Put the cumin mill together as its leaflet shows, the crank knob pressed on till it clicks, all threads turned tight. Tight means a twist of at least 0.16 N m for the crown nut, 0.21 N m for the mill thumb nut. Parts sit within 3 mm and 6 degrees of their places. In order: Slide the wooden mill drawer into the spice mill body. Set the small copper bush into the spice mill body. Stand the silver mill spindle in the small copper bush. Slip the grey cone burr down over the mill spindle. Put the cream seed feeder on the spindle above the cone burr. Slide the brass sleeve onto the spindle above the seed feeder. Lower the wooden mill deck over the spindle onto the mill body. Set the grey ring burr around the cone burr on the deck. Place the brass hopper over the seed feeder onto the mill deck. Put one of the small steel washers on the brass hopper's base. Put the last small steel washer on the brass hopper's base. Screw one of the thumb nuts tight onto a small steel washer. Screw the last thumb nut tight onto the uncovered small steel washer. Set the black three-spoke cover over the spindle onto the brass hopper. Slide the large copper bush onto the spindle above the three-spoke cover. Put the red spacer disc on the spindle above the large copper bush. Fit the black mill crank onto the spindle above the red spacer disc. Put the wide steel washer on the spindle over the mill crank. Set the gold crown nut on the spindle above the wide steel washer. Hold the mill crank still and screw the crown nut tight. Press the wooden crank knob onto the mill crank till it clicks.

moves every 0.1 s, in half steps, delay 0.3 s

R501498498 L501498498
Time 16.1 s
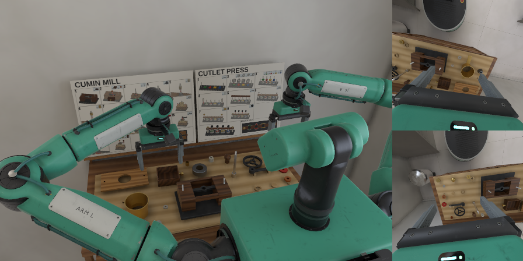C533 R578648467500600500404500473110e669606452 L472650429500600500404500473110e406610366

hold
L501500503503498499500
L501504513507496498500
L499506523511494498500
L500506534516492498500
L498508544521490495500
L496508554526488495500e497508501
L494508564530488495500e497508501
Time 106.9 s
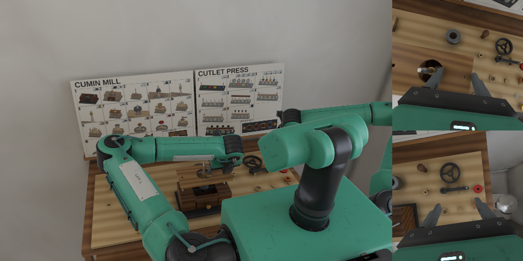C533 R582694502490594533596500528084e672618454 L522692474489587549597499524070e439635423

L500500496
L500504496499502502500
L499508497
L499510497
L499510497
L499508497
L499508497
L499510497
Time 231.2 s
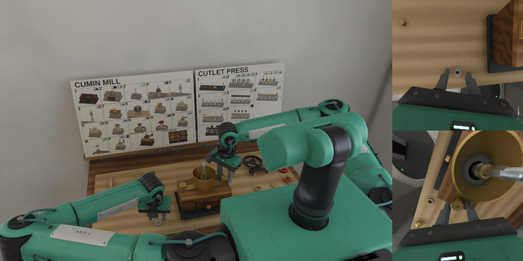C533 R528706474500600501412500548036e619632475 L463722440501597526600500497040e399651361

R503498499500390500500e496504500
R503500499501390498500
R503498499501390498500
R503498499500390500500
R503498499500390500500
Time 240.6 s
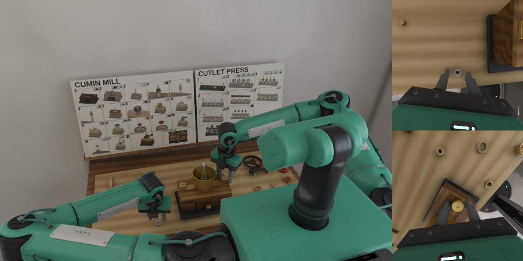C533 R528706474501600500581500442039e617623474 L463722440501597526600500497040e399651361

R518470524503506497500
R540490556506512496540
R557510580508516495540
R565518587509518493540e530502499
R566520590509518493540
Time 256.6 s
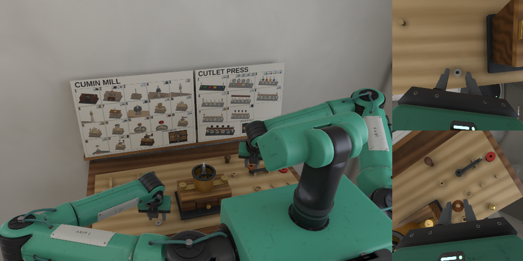C533 R550692481505594534599500485029e637617470 L463722440501597526600500497040e399651361

R411444465
R411444465
R411444465
R414448467
R420460469
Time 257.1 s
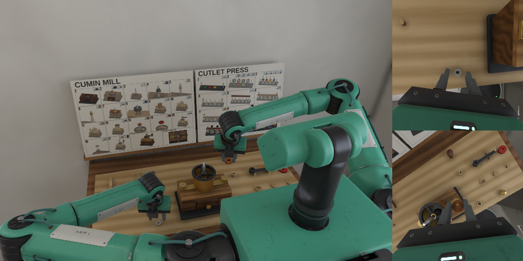C533 R526678472506594534599500485029e613610469 L463722440501597526600500497040e399651361

R432476471
R460500482
R488520493e481508499
R504518500e495506502
R506506500
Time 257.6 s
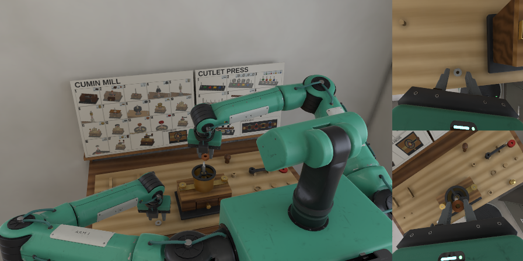C533 R506670465506594534599500485029e594606465 L463722440501597526600500497040e399651361

hold
hold
hold
hold
hold
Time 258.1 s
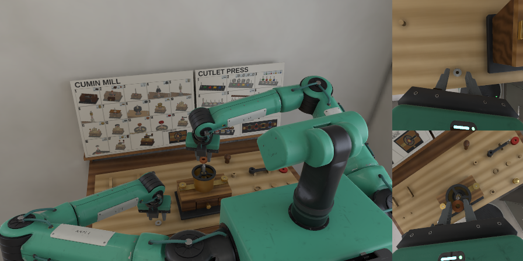C533 R506673466505594534599500485029e594607465 L463722440501597526600500497040e399651361

R505498498
R505498498
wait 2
R504498501
R504500506
R505500510
R505500510
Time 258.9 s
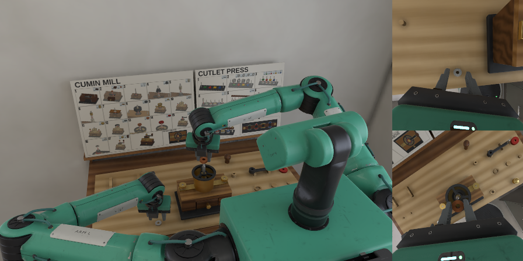C533 R507673466505594534599500485029e594607465 L463722440501597526600500497040e399651361

R505502510
R503502508
R503500508
R503500508
R504504506
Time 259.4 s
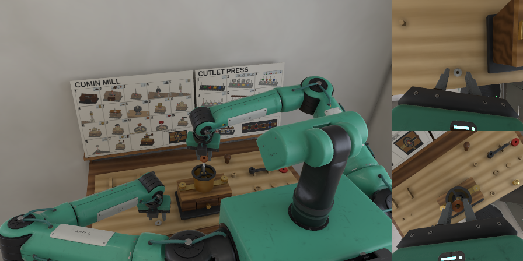C533 R507674468505594534599500485029e595608466 L463722440501597526600500497040e399651361

R504508501
R503510499
R503510499
R503510499
R503510497
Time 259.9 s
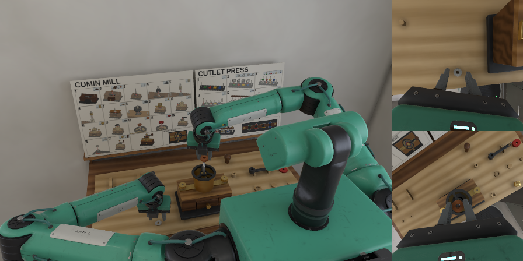C533 R507675470505594534599500485029e595609467 L463722440501597526600500497040e399651361

R503510497
R503510499
R503510499
R503508499
R503508499
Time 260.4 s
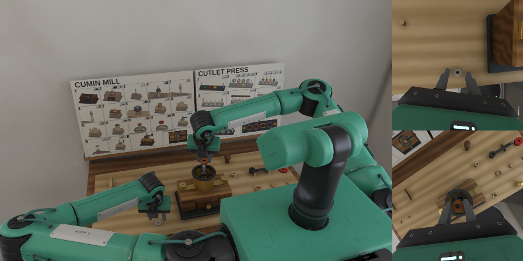C533 R507679470505594534599500485029e595611467 L463722440501597526600500497040e399651361

R503510497
R503510497
R503510499
hold
hold
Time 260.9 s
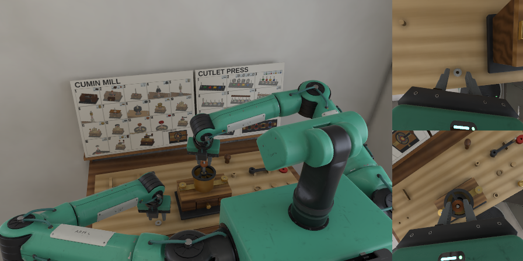C533 R507681470505594534599500485029e595612468 L463722440501597526600500497040e399651361

hold
R503512497
R503526499
R503528499
R503520499
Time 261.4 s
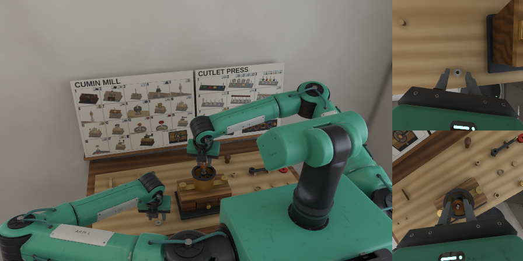C533 R507683470505594534599500485029e594613468 L463722440501597526600500497040e399651361

R503516497
R503514499
hold
hold
hold
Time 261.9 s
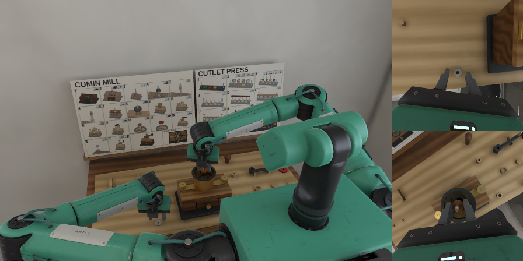C533 R507689470505594534599500485029e593616469 L463722440501597526600500497040e399651361

R503498499
hold
hold
hold
R503498499500500500512
hold
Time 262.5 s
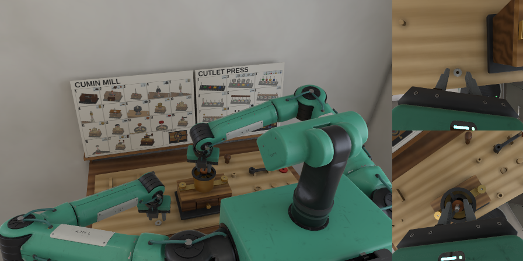C533 R507690470505594534599500485029e593616469 L463722440501597526600500497040e399651361

hold
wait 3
R503492497
R502476490
R502454488
R507426494
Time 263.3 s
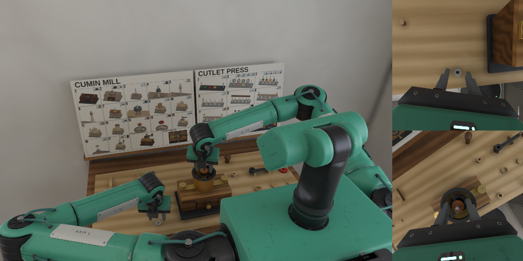C533 R507689470505594534599500485041e593616469 L463722440501597526600500497040e399651361

R523422507
R556454526
R585496542500500500508
R597524548
R595536548
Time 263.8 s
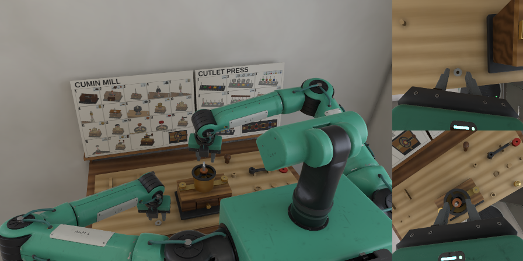C533 R512675471505594534599500485041e600609468 L463722440501597526600500497040e399651361

R592540544e586522510
R590538544e584522505
R592538544e585526501
R592540544e585530497
R591540546e586530493
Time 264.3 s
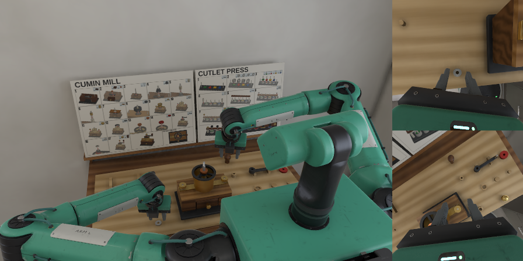C533 R534683482505594534599500485049e620613471 L463722440501597526600500497040e399651361

R591540546e583530490
R592538544e579530486
R592540544e578528481
R592540544
R590540546
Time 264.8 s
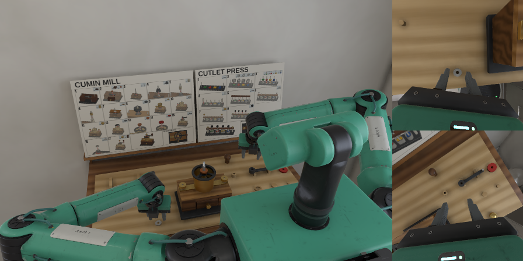C533 R558694495505594534599500485049e644620469 L463722440501597526600500497040e399651361

R592540544
R592540544
R590540546e556524472
R584542543e544522476
R574544537e536522480
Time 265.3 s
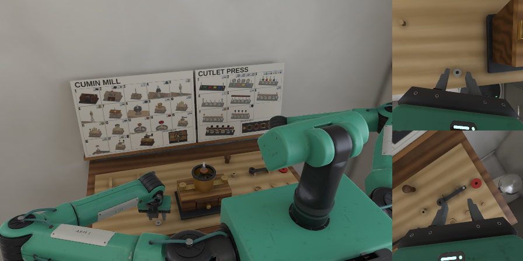C533 R583705507505594534599500485049e664628463 L463722440501597526600500497040e399651361

R558544527
R529538513
R508528501
R499514497
hold
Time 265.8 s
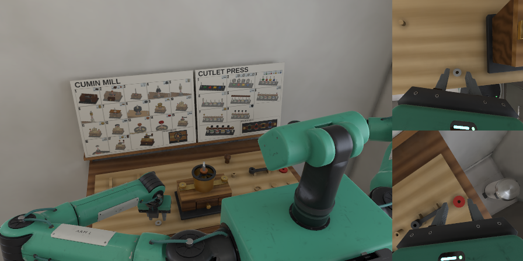C533 R602717516505594534599500485049e676634456 L463722440501597526600500497040e399651361

hold
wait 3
R499498497
hold
R499498497
hold
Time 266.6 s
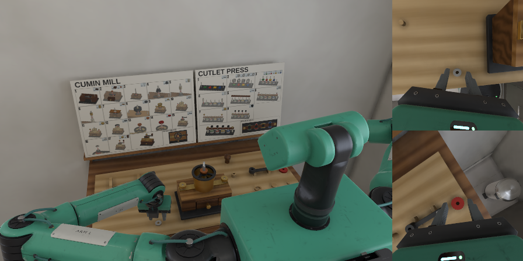C533 R602720516505594534599500485049e676636456 L463722440501597526600500497040e399651361

hold
R500518500
R499538502
R499542502
R498532499
R499516497500500500500
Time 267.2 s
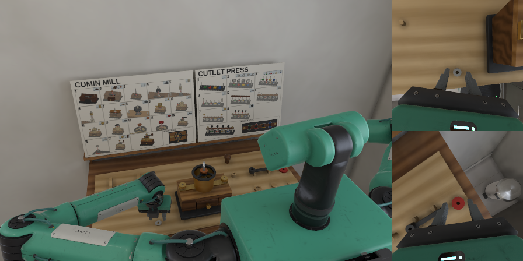C533 R601721516505594534599500485049e676637457 L463722440501597526600500497040e399651361

hold
hold
R501498498499500502460
R501498498500500500460
R503498499500500500461
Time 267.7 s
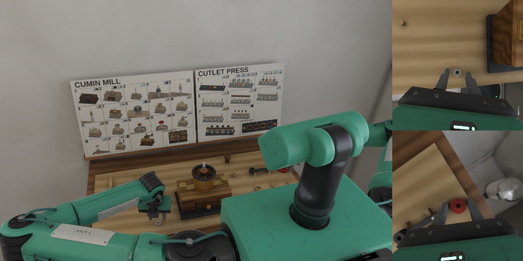C533 R601728517506594534599500485049e674640458 L463722440501597526600500497040e399651361

R501498498
Re492494505
hold
hold
hold
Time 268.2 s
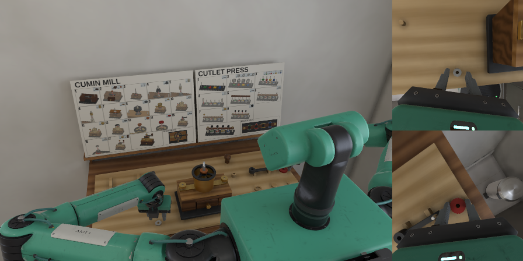C533 R601728517505594533599500485039e674640458 L463722440501597526600500497040e399651361

hold
R503478499
R499454497
R484432487
R464422475
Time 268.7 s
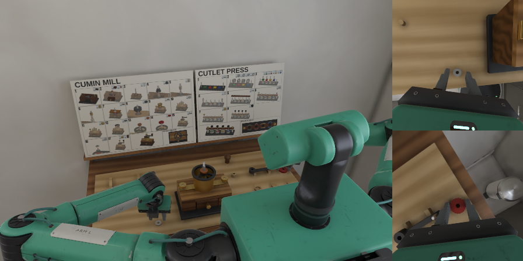C533 R601727517505594533599500485039e674639458 L463722440501597526600500497040e399650361

R441428464e468466516
R423440455500502500500e449464525
R416450452
R414452451
R415456448
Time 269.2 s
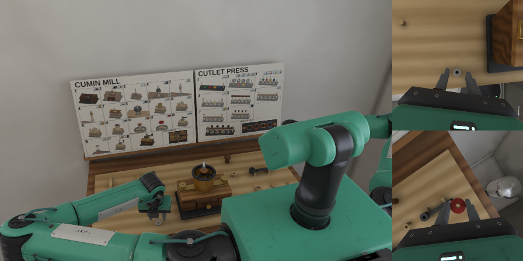C533 R590710510505594534599500484039e670631460 L463722440501597526600500497040e399651361

R415454448
R413454447e423470526
R414456450e416468523
R414456450e417470519
R414456450500502500500e414472516
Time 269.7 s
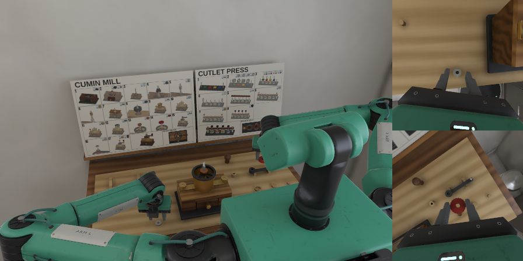C533 R566698497505594534599500484039e653624467 L463722440501597526600500497040e399651361

R414454450e414470512
R414454450
R416454450
R417456448
R417456448
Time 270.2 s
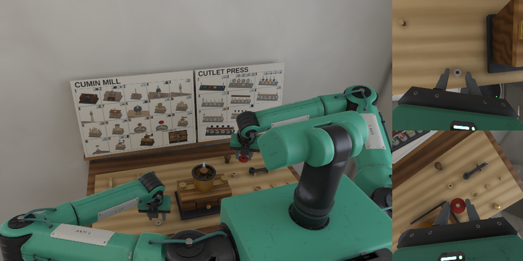C533 R543686485506594534599500483039e631615471 L463722440501597526600500497040e399651361

R416454450
R416454450e410474482
R419460449e412476479
R424470453499502502500e417486481
R436486460e429496483
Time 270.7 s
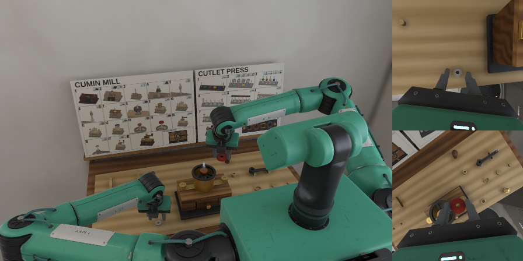C533 R520674472506594534599500483039e607608468 L463722440501597526600500497040e399651361

R464508477
R490522492
R503516499
R504506500
hold
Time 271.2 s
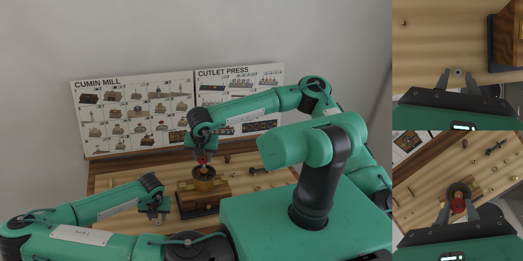C533 R505673464506594533598500482039e592607465 L463722440501597526600500497040e399651361

hold
hold
R505498504
R506500507
R507502509
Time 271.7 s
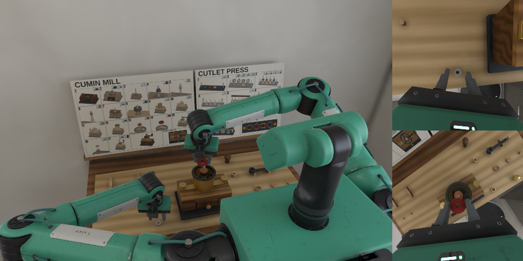C533 R506674464506594533598500482039e592608465 L463722440501597526600500497040e399651361

R505502508
R505500510
R505500510501500498500
R506502511
R507502509
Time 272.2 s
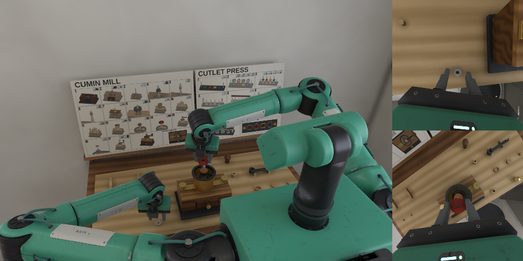C533 R506675467506594533598500482039e593608466 L463722440501597526600500497040e399651361

R507502509
R504502506
R503506503
R503508499
R503510497
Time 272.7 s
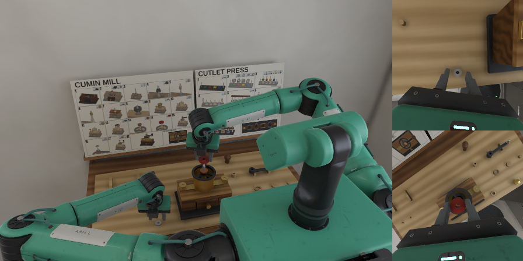C533 R507676470507594533598499482039e594609466 L463722440501597526600500497040e399651361

R503510497
R503510499
R503510499
R503510499
R503510499
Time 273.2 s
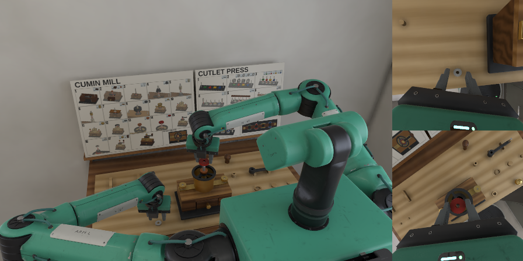C533 R507678470507594534598499482039e594610467 L463722440501597526600500497040e399651361

R503510499
R503510499
R503510499
R503510497
R503508497
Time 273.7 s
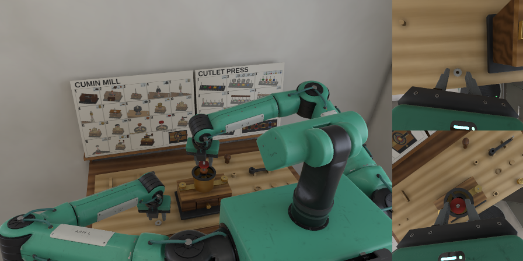C533 R507682470507594534598499482039e594612467 L463722440501597526600500497040e399651361

R503508499
R503510499
R503510499
R503510499
R503510499
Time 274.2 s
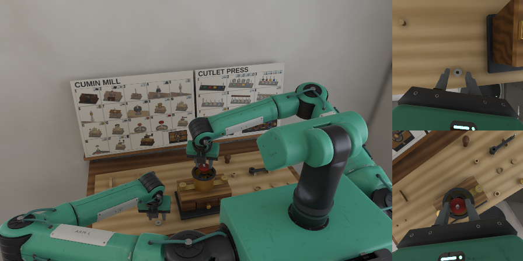C533 R507685470507594534598499482039e593614468 L463722440501597526600500497040e399651361

R503510499
R503506497
R503502497
R503502499
hold
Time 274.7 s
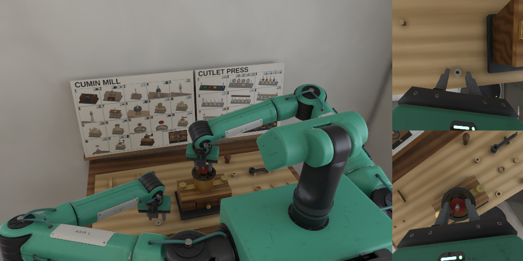C533 R507688470507594534598499482039e593615468 L463722440501597526600500497040e399651361

hold
R503498499
hold
hold
hold
R503498499500500500511
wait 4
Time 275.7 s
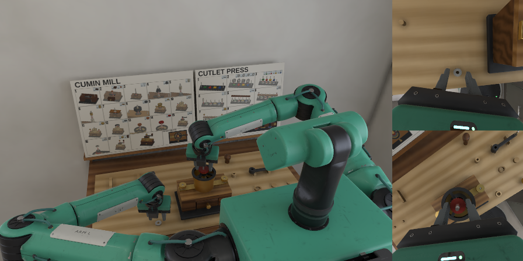C533 R507688470507594533598499482050e593615468 L463722440501597526600500497040e399651361

hold
R503492497
R502478490
R501454487500494500500
R499428491502478501500
R506416502502458501500
R524428516504442501500
R542458531504434501480
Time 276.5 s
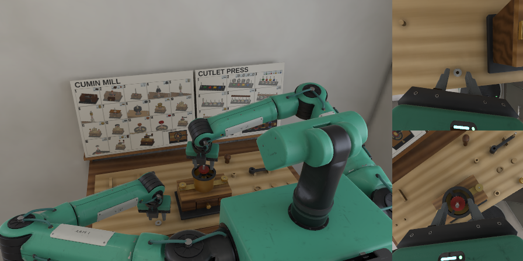C533 R507681468506594534599499486050e594611467 L463722440501597526600500497040e399651361

R559504542504434501500
R567538548504440501500
R571554549504444501500e612552516
R568554546503448503500e607552507
R569556544503448503500e603556501
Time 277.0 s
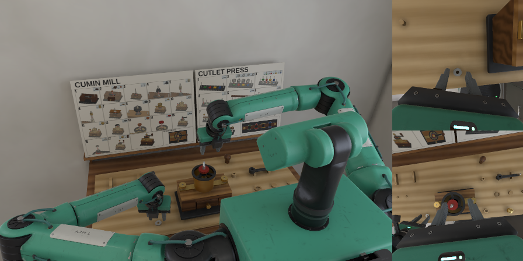C533 R516672475486593534592500539050e618613471 L463722440501597526600500497040e399651361

R571556545503450503500
R572558545503450503500
R570556547503448503500
R569556544503448503500
R569556544501448503500
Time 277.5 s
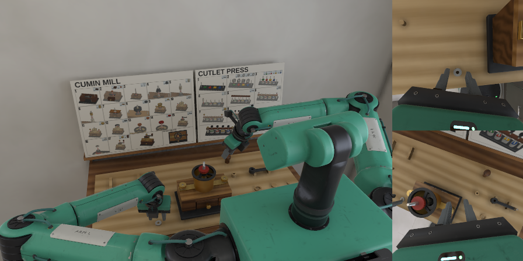C533 R532685487470592527567500574030e641625471 L463722440501597526600500497040e399651361

R569556542500450504500
R571554543500450504500
R573556543502448505500e538542480
R568554539502450505500
R561550537501456503500
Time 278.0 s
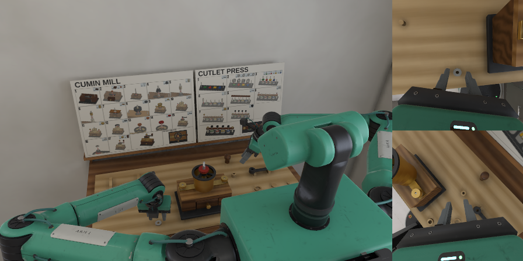C533 R550701499458590511527500596030e662639465 L463722440501597526600500497040e399651361

R551542528501462503500
R531528519501474503500
R518518509500486500500
R506506500
R503500499
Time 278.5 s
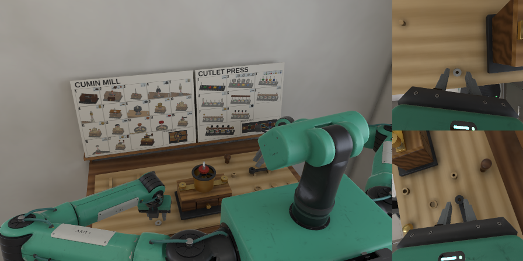C533 R568716509454588492483500598030e669651461 L463722440501597526600500497040e399651361

hold
hold
R500518500502498501500
R497538501502494501500
R498544499
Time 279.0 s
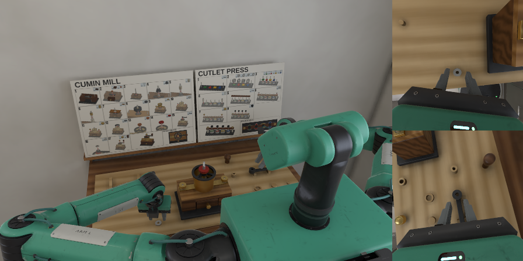C533 R570717510454588490479500598030e669651461 L463722440501597526600500497040e399651361

R500532500
R503518499
hold
hold
R501496498500500500470
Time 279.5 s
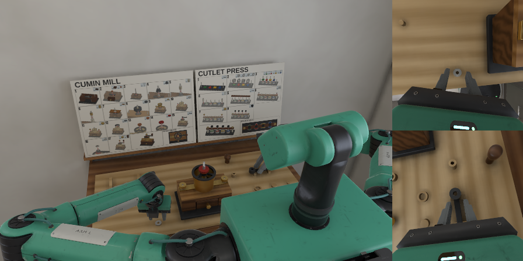C533 R570726511454588489476500597030e667656462 L463722440501597526600500497040e399651361

hold
hold
hold
hold
hold
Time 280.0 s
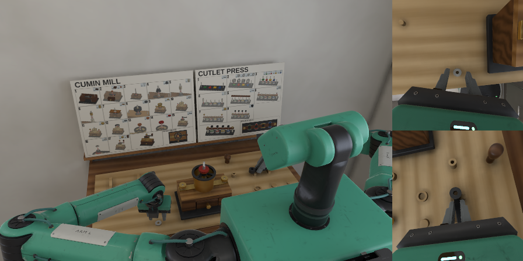C533 R570726511454588489476500597013e667656462 L463722440501597526600500497040e399651361

R494482493
R486464486
R466446472
R448438456e482468512
R439432448
R437432446
R437434446
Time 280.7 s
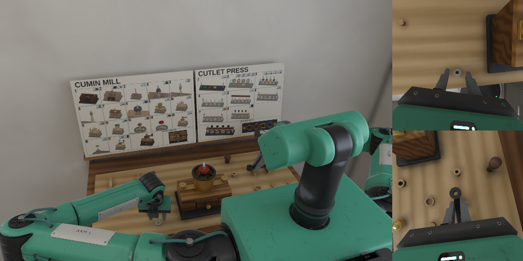C533 R564718507454588489476500597013e667653462 L463722440501597526600500497040e399651361

R436434445
R436432445
R436432445500500500500
R437434446e450458517
R437432446
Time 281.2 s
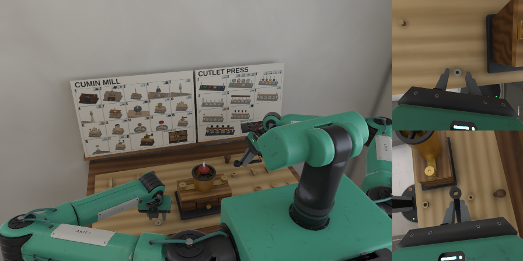C533 R545699492454588489477500597013e658643467 L463722440501597526600500497040e399651361

R437432447
R437434446
R442438450
R450448457
R469468471
